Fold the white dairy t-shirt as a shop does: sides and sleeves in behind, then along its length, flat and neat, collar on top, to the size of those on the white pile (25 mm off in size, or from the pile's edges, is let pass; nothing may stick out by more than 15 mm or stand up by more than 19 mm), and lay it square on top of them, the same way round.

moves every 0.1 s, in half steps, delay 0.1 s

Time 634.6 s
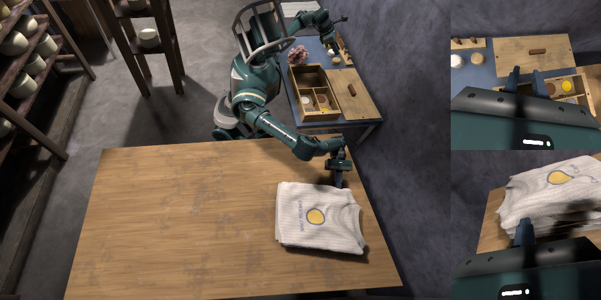C558 R629753348489531406401500512000e580696369 L650694517562576483473500404027e616692590

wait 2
R501500512
R502500523
R502500528
R503500526
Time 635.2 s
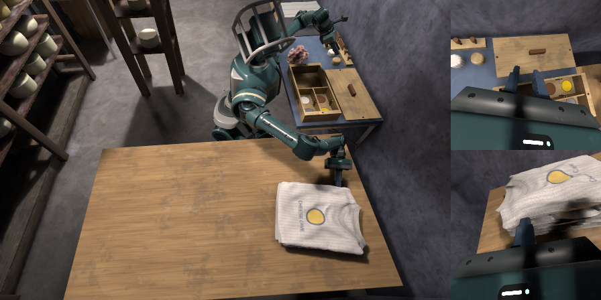C558 R629753350489531406401500511000e581696370 L650694517562576483473500404027e616692590

R504498529
R502494532
R502492534e517488519
R501494531e518482522
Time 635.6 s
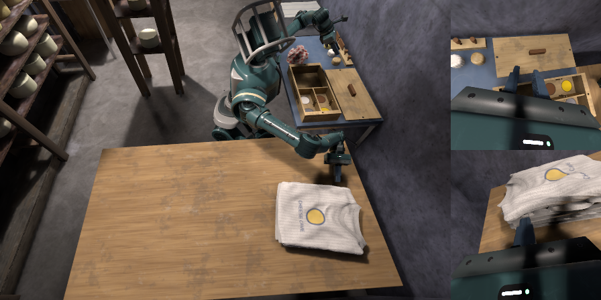C558 R630752357489531406401500511000e583696373 L650694517562576483473500404027e616692590

R501496521
hold
hold
hold
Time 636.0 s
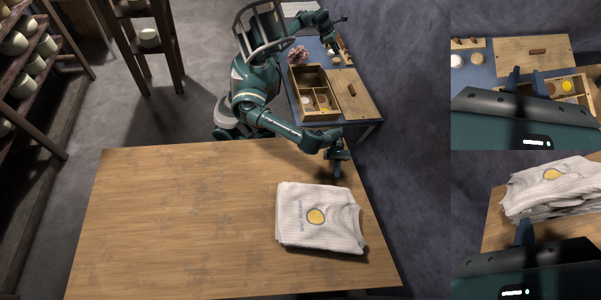C558 R630751361489531406401500512000e586694375 L650694517562576483473500404027e616692590

R496486503504492502500
R491474505505484503500
R488466506506478505500
R488464506508474506500
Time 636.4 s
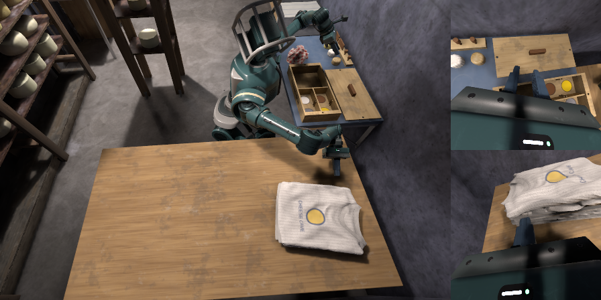C558 R629748362496534406400498503000e583691373 L650694517562576483473500404027e616692590

R488462506508474506500
R488462507508476506500
R490466506506478505500
R491470505505480504500
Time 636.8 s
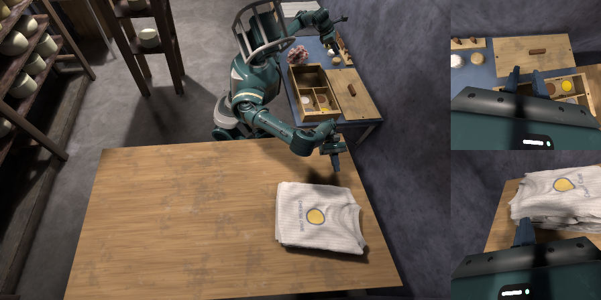C558 R626740364513540409402494484000e574683367 L650694517562576483472500404027e616692590

R495484502503488504500
hold
R500500500
hold
R498500499
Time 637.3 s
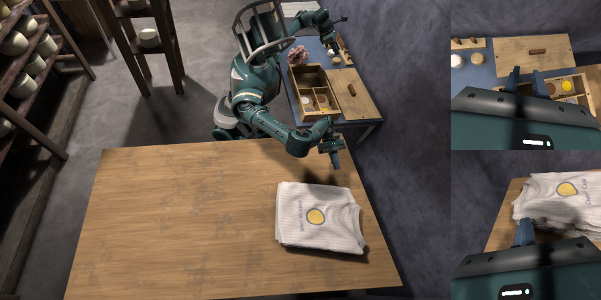C558 R625737364519542411403493476000e569680365 L650694517562576483473500404027e616692590

R495496497504494502500
R490492493505486503500
R485488490505480503500
R483488490506478505500e441488474
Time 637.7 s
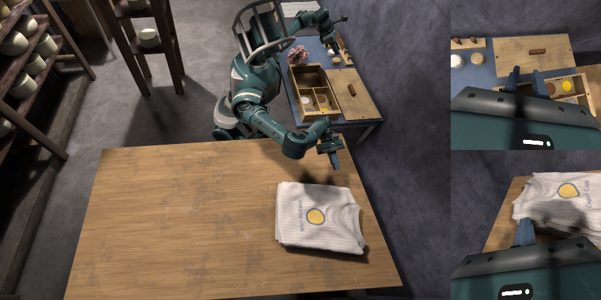C558 R624735363524544414405492469000e565680363 L650694517562576483472500404027e616692590

R481486489508478506500
R479486488508476506500
R479486488508474506500e415522469
R477484487508472506500e406540469
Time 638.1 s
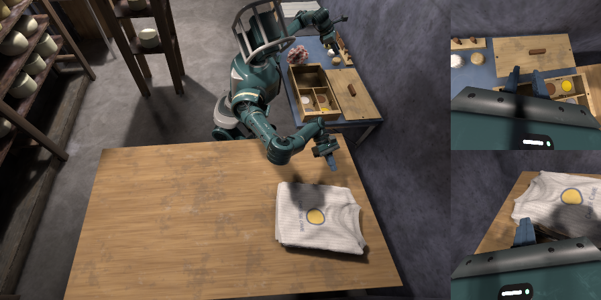C558 R619733361537551422413491452000e550679356 L650694517562576482472500404027e615692590

R477482487508472506500e401554471
R477482487510472507500e404562479
R476484486510470507500e403564490
R476484486508470506500e410562497
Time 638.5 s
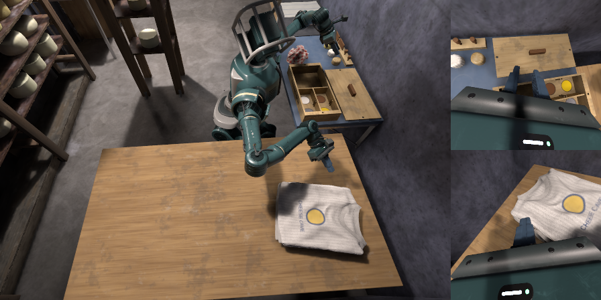C558 R614729359550558436425491434000e529690350 L650694517562576482472500404027e616692590

R475482488508470506500
R476482486509470509500
R477482487510470507500
R477484487508470506500
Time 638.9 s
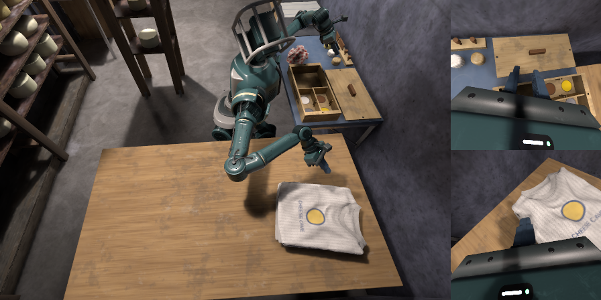C558 R609725356560565453443493418000e511702351 L650694517562576482472500404027e616692590

R479484488508472506500
R481484489508474506500
R482486491506476505500
R482488491506478505500
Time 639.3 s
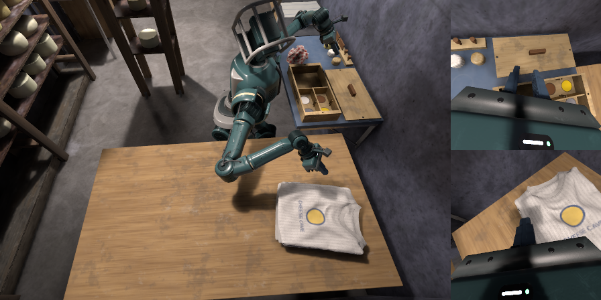C558 R604721353565570470461497408000e502711354 L650694517562576483473500404027e616692590

R484488492506480505500
R486490491505484504500
R493494497502490501500
R498500499
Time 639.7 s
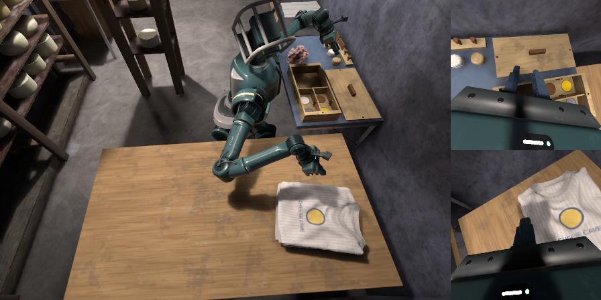C558 R601719352566573482474500403000e500714356 L650694517562576483473500404027e616692590

R500500500500500500500
hold
R500500496
R499500473
R499500446
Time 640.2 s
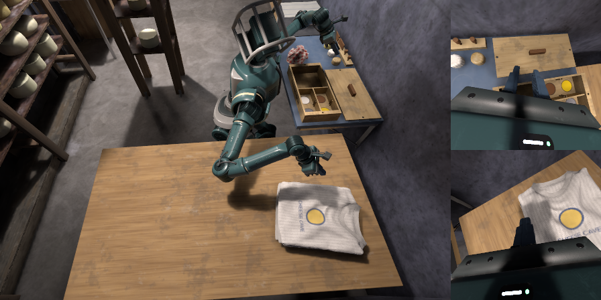C558 R601719352566573483475500403000e499714356 L650694517562576483473500404027e616692590

R498500428e500504500
R496500419e503502499
R498500415e511498496
R498500415
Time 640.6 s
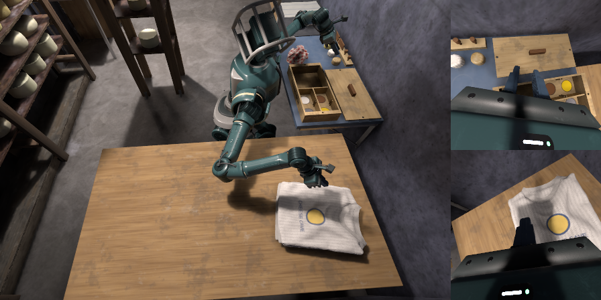C558 R601719337566573483475500403000e499714356 L650694517562576483472500404027e616692590

R498498424
R497500437
R499498464
hold
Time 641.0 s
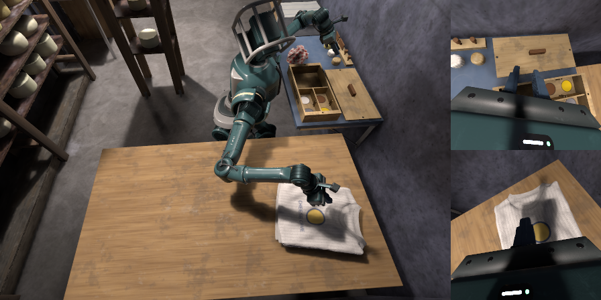C558 R600719321566573483475500403000e502712355 L650694517562576483473500404027e615692590

hold
hold
R477502498
R453502496
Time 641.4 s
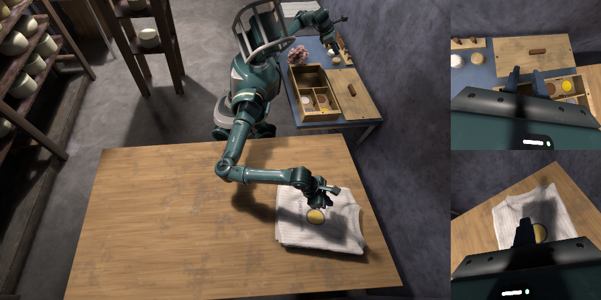C558 R600719319566573483475500403000e502711354 L650694517562576483473500404027e615692590

R441500494
R436500494
R438502495e478538518
R447502495
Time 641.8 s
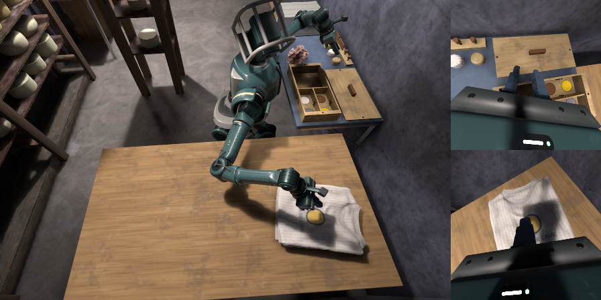C558 R588719318566573482475500403000e496718358 L650694517562576483473500404027e615692590

R470500497
hold
R500500500
hold
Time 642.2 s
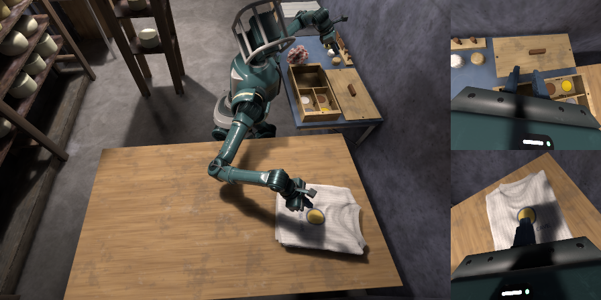C558 R581719318566573483475500403000e494722360 L650694517562576483473500404027e616692590

R496500498
R478500499
R456502499
R441504499
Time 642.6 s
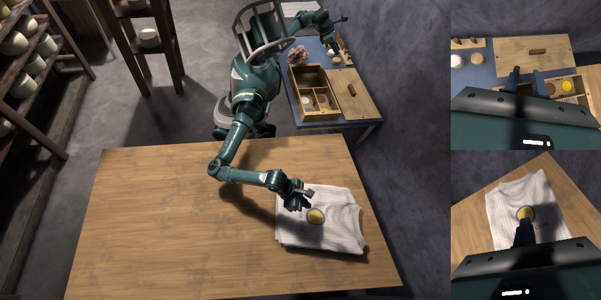C558 R578719317566573483475500403000e493723361 L650694517562576483473500404027e616692590

R436506499e481530522
R441506499e486528520
R448504498e488520516
R470502499
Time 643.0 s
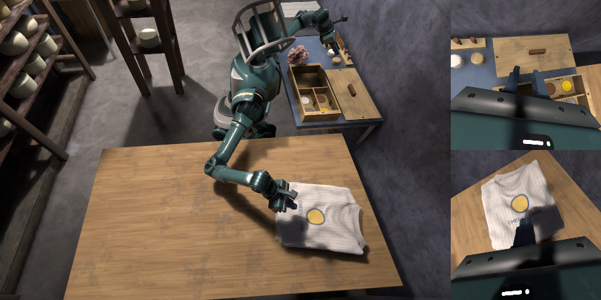C558 R565720317566573483475500403000e489729365 L650694517562576483472500404027e616692590

hold
hold
hold
hold
R477500502
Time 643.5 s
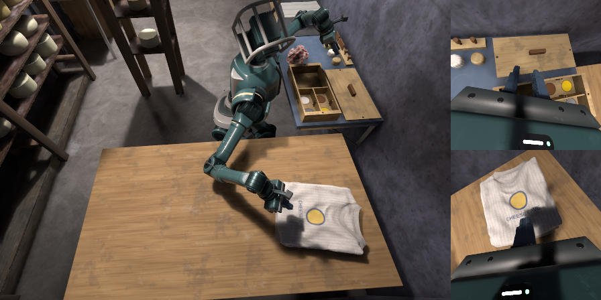C558 R562720317566573483475500403000e488730367 L650694517562576483473500404027e616692590

R453502502
R435504502e483520521
R430506502e477514525
R437506503e467500527
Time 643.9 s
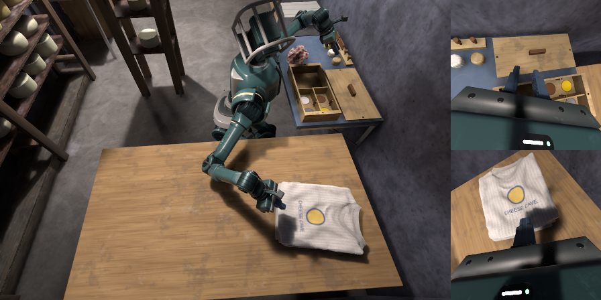C558 R553721318566573483475500403000e485733370 L650694517562576483473500404027e616692590

R448504502e466492526
R469502501
hold
hold
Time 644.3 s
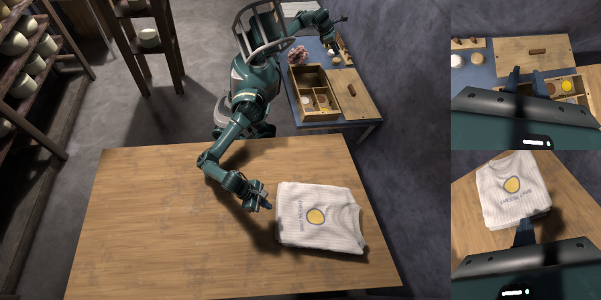C558 R542721318566573482475500403000e479732375 L650694517562576483472500404027e616692590

hold
R511506510505512504510
R522512519510524507509
R525514523512528508500
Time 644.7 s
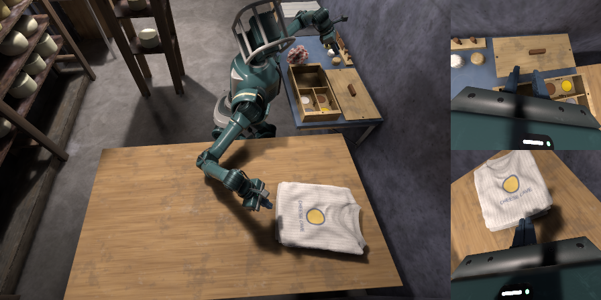C558 R544722319564575480469502405005e479732375 L650694517562576483473500404027e616692590

R525516523512530508500
R525516523512530508500
R526514524512528508504e503490493
R526512524512528508500e508490488
